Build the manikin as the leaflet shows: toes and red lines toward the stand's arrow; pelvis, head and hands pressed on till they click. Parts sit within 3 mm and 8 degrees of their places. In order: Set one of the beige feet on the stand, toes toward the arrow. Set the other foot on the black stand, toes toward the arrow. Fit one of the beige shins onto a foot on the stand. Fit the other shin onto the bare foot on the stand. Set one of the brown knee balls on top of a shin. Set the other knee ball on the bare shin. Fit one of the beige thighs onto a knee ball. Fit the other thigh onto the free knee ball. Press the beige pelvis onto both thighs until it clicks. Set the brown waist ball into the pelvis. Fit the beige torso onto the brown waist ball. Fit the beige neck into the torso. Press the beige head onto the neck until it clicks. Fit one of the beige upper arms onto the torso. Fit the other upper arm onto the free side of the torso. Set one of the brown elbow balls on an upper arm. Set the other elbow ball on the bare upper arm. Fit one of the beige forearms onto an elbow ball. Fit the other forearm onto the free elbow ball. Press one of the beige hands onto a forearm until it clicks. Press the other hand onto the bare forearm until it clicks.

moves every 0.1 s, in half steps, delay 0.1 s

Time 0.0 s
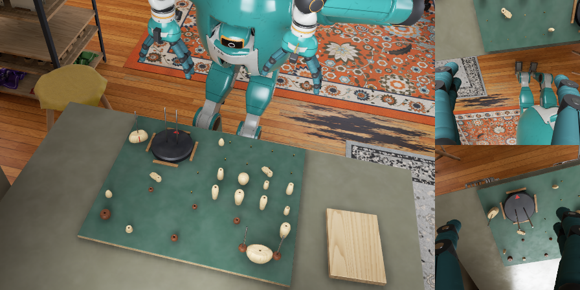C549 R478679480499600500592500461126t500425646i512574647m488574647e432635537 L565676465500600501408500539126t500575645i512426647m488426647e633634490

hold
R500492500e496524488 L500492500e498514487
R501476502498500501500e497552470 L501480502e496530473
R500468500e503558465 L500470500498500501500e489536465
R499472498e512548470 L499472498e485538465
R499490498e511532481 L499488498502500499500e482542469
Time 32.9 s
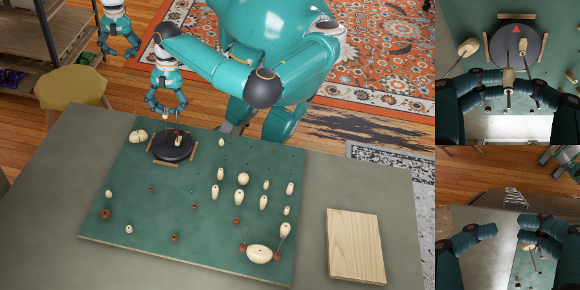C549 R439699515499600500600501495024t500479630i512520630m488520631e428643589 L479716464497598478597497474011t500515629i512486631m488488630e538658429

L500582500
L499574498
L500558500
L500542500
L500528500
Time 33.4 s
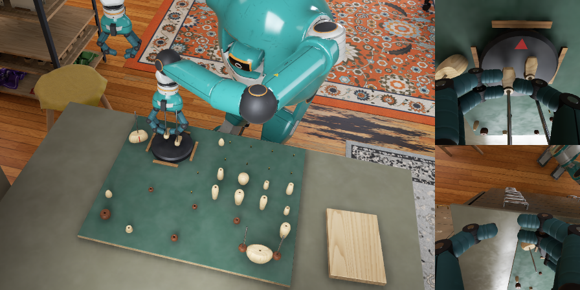C549 R439699515499600500600501495024t500479630i512520630m488520631e428643589 L479735464497598478596497474011t500515629i512486631m488488630e538668430

hold
hold
L500500500
hold
Lt500496498i500504498m500503498
Lt500499500i500501500m500501500
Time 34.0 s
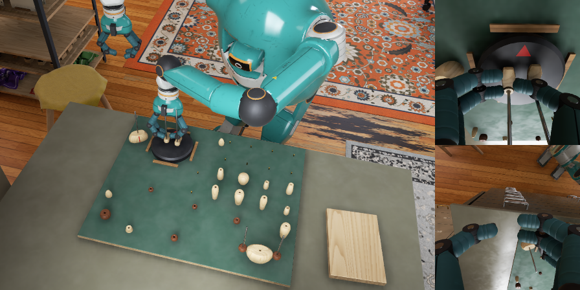C549 R439699515499600500600501495024t500479630i512520630m488520631e428643589 L479738464497598478596497474011t500515629i512486631m488488630e538669430

Lt500501500i500499500m500499500
Lt500503500i500497500m500497500
Lt500504500i500495500m500495500
Lt500504500m500494500
Lt500502500
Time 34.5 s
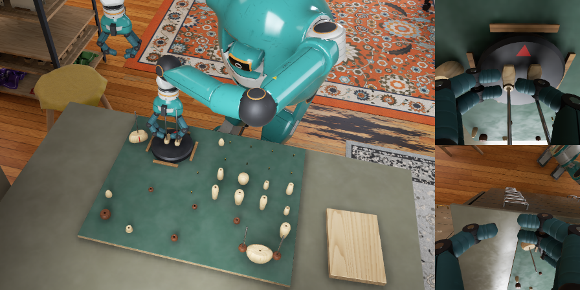C549 R439699515499600500600501495024t500479630i512520630m488520631e428643589 L479738464497598478596497474019t500519629i512482631m488484630e538669430

hold
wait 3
L500498500
L500496500
L500490500
L500482500
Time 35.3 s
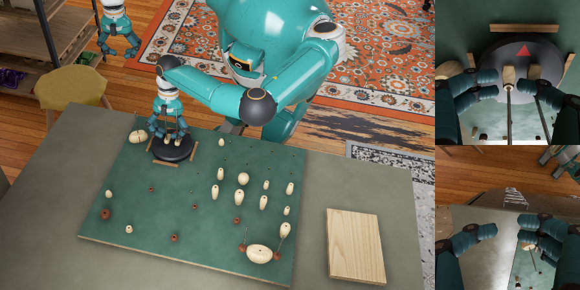C549 R439699515499600500600501495024t500479630i512520630m488520631e428643589 L479737464497598478596497474021t500520629i512481631m488482630e538668430

L500470500
L500458500
L500444500
L500430500
L500416500
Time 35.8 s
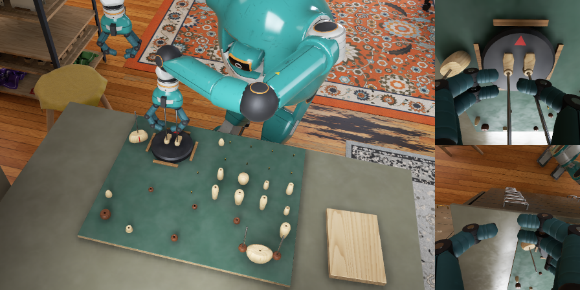C549 R439699515499600500600501495024t500479630i512520630m488520631e428643589 L479725464497598478596497474021t500520629i512481631m488482630e538661429

L500406500
L500400500
L506410490500494500500
L522438471505482502500
L538466450508472503500
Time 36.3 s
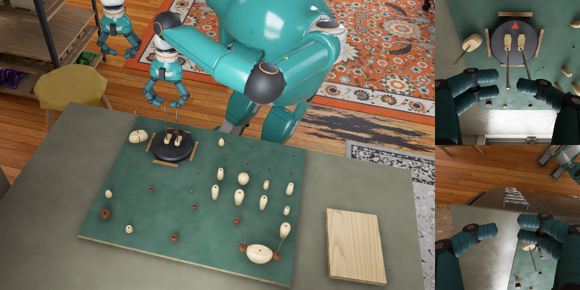C549 R439699515499600500600501495024t500479630i512520630m488520631e428643589 L480701463497598479597498478021t500520629i512481631m488482630e542648428

L549494436509468505500
L554512429509466505500
L555522426508466503500
L552526430508466503500
L553530431508466503500
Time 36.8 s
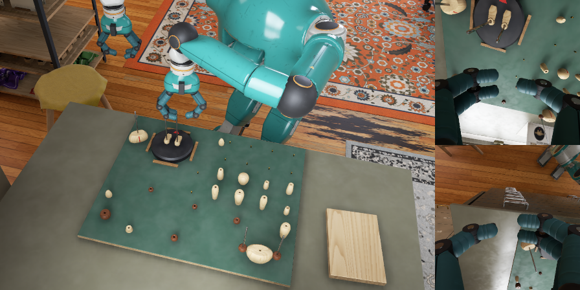C549 R439699515499600500600501495024t500479630i512520630m488520631e428643589 L494702444499599487600503509021t500520629i512481631m488482630e562652417

L553532431510466502500
L553534431510466502500
L551538432507466501500e572512487
L551542432507466501500e567510491
L548544438509468500500
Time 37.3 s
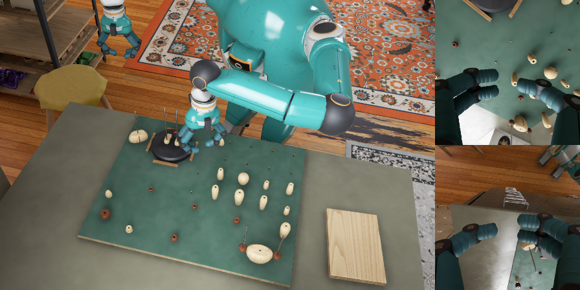C549 R439699515499600500600501495024t500479630i512520630m488520631e428643589 L509711426500600494591502541021t500520629i512481631m488482630e583657412

L540546446506472499500
L528542462504478500500
L516536479504484498500
L508526489502488499500
hold
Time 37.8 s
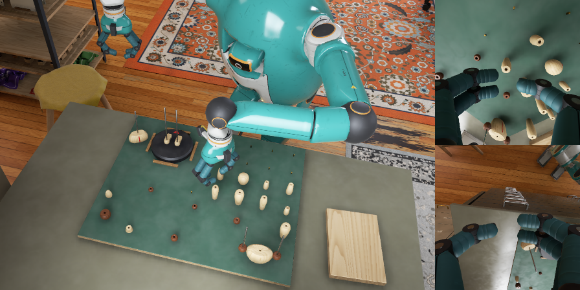C549 R439699515499600500600501495024t500479630i512520630m488520631e428643589 L517722415501600500580499560021t500520629i512481631m488482630e591661411

hold
hold
L500500500
hold
L500506500500494500500
L498514501500488500500
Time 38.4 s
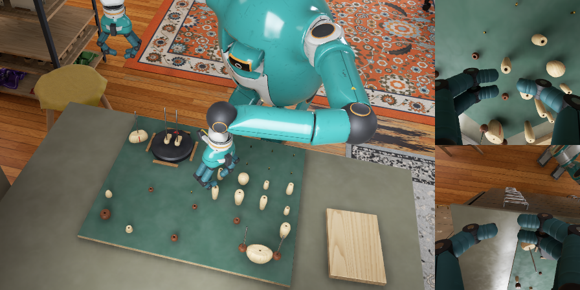C549 R439699515499600500600501495024t500479630i512520630m488520631e428643589 L517724415501600500578499562021t500520629i512481631m488482630e591661411

L498526501500482500500
L497536499500480500500
L500540500500484500500
L500538500500490500500
L500530500
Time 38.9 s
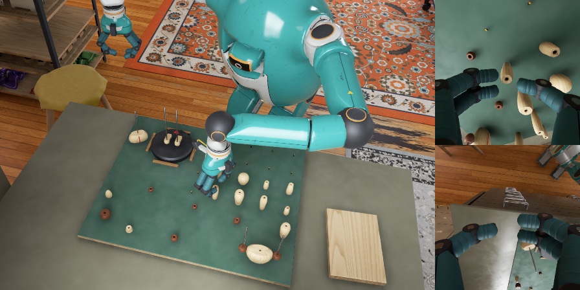C549 R439699515499600500600501495024t500479630i512520630m488520631e428643589 L517733415501600500568499573021t500520629i512481631m488482630e590666411

L500522500
L500512500
L500504500
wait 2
Lt500493500i500505500m500505500
hold
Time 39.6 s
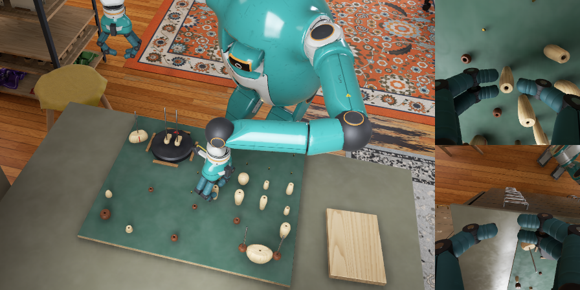C549 R439699515499600500600501495024t500479630i512520630m488520631e428643589 L517736415501600500568499573021t500520629i512481631m488482630e590667411

Li500505500
Lt500497500i500505500m500505500
Lt500502500i500501500m500501500
Lt500500498i500501498m500501499
Lt500497497i500502498m500502498
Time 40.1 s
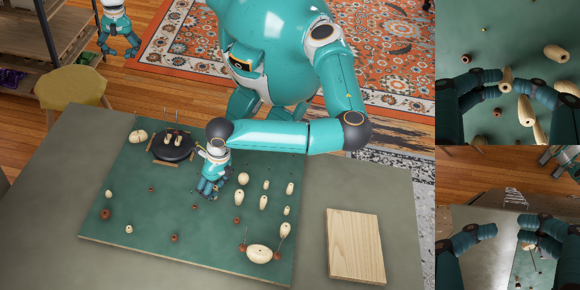C549 R439699515499600500600501495024t500479630i512520630m488520631e428643589 L517736415501600500568499573011t500515630i512486631m488487631e590667411

hold
Li500503499
Lm500503499
hold
hold
L500494500t500497499
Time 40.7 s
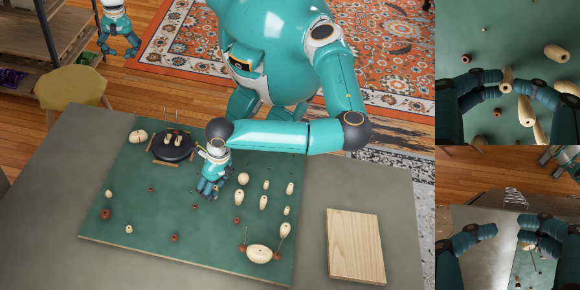C549 R439699515499600500600501495024t500479630i512520630m488520631e428643589 L517736415501600500568499573010t500515629i512487630m488487630e590667411

L500488500
L498478501
L497466504500498500500
L489452514500494500500
L480442528500492500500e480472501
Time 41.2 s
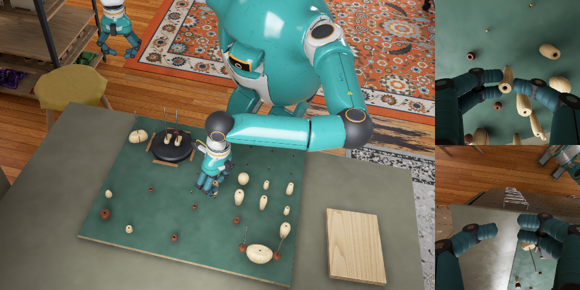C549 R439699515499600500600501495024t500479630i512520630m488520631e428643589 L516728416501600500566499575010t500514629i512487630m488487630e589664411

L467436541498490501500e463468503
L459434552498488501500
L455434558500488500500
L452436562500488500500
L449438563500486500500
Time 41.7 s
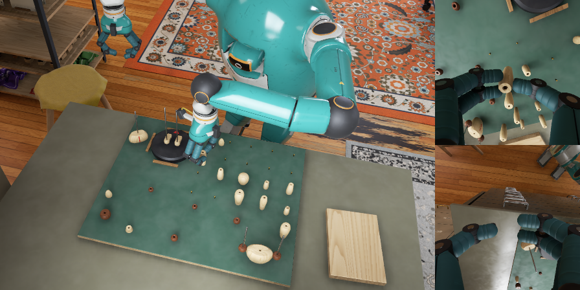C549 R439699515499600500600501495024t500479630i512520630m488520631e428643589 L505710430500600499558501581010t500514629i512487630m488487630e576656412

L451442562499486498500
L448442566498486501500
L448446566498488501500
L448448566500488500500
L448454566500488500500e434464537
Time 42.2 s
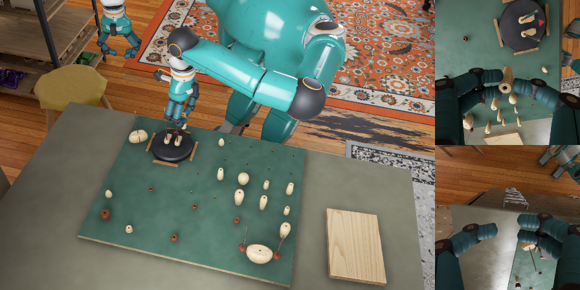C549 R439699515499600501600501495024t500479630i512520630m488520631e428643589 L490694448501600498547502588010t500514629i512487630m488487630e557649420

L452464562498488501500
L459476552498490501500
R500500500 L471498537501492502500
L482512522501494502500
L491512509
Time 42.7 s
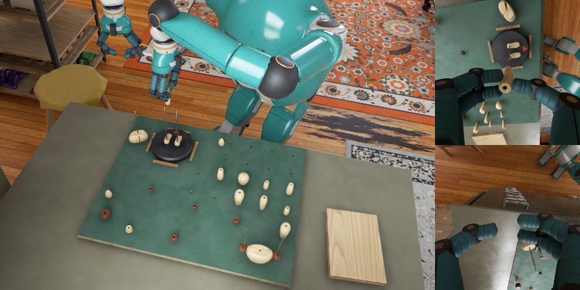C549 R439699515499600500600501495024t500479630i512520630m488520631e428643589 L481690461500600497539503592010t500514629i512487630m488487630e545644428

hold
hold
hold
L500502500498500501500
L498504501496500502500
L496506502495500503500
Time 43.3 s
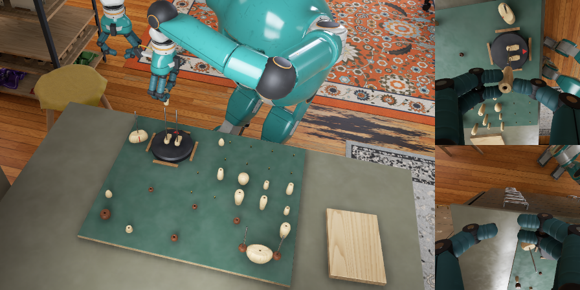C549 R439699515499600500600501495024t500479630i512520630m488520631e428643589 L480691461499600496539504592010t500514629i512487630m488487630e544645428

L495508503496500504500
L496510502
L498510501498500501500
L498508501
L498506501
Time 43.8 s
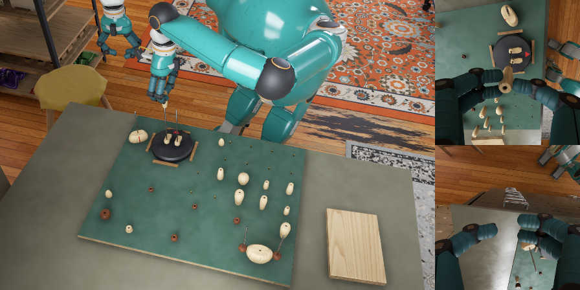C549 R439699515499600500600501495024t500479630i512520630m488520631e428643589 L479694461497600493538507592010t500514629i512487630m488487630e544645428

L500506500
L500508500
L500508500
L500508500
L500508500
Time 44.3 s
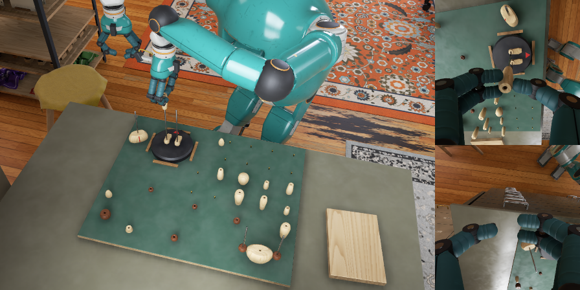C549 R439699515499600500600501495024t500479630i512520630m488520631e428643589 L479696462497600493538507592010t500514629i512487630m488487630e544646428

Lt500498500m500504498
hold
hold
L500506500t500497498m500503499
L500522500
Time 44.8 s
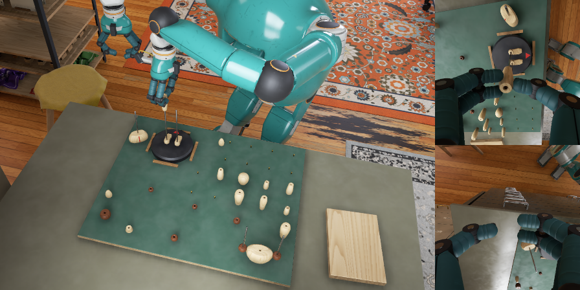C549 R439699515499600500600501495024t500479630i512520630m488520631e428643589 L479697462497600493538507592010t500514629i512487631m488487630e544647427

L500538500
L500552500
L500562500
L500572500
L500572500
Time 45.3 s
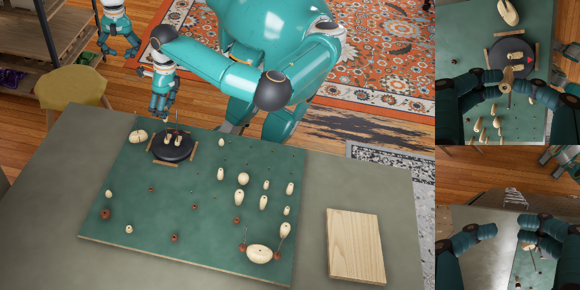C549 R439699515499600500600501495024t500479630i512520630m488520631e428643589 L479712462498600493538507592010t500514629i512487631m488487631e543655426

L500564500
L500550500
L500536500
L500522500
L500510500
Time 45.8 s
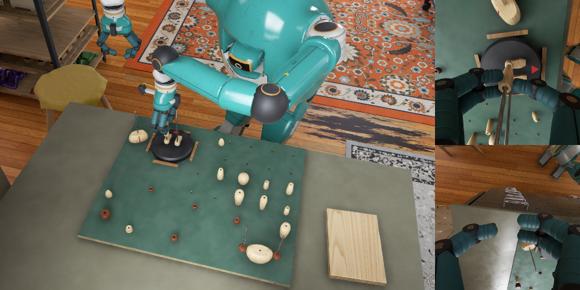C549 R439699515499600500600501495024t500479630i512520630m488520631e428643589 L479724462498600493539507592010t500514629i512487631m488487631e543662426

hold
hold
L500498500t500498499i500502499m500501499
L500496500t500499500i500501500m500501500
L500490500t500501500i500499500m500499500
L500482500t500503500i500497500m500497500
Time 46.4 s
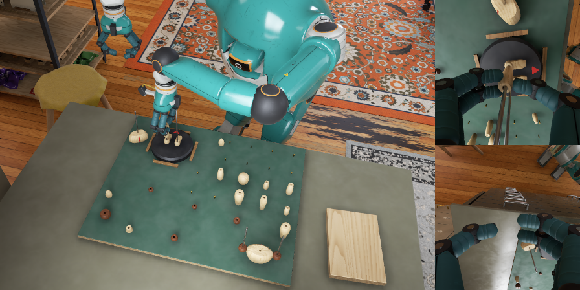C549 R439699515499600500600501495024t500479630i512520630m488520631e428643589 L479724462498600493538507592011t500515629i512486631m488487631e543662425

L500466500t500504500i500496500m500496500
L500450500t500504500i500496500m500496500
L500440500i500497500m500497500
L502432499500498500500
L506422495500496500500
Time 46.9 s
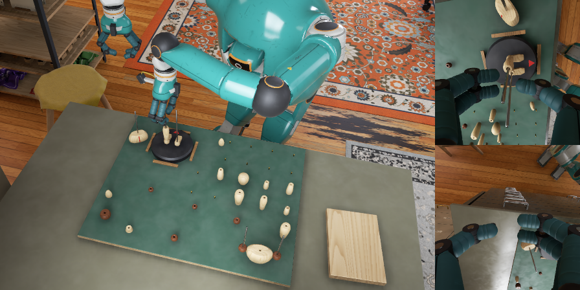C549 R439699515499600500600501495024t500479630i512520630m488520631e428643589 L479710462497600493538507592020t500519629i512482631m488482631e544655426

L514418488500492500500
L542444468502486499500
L570478447502482499500
L583502437504480500500
L583512437504478500500e597502461
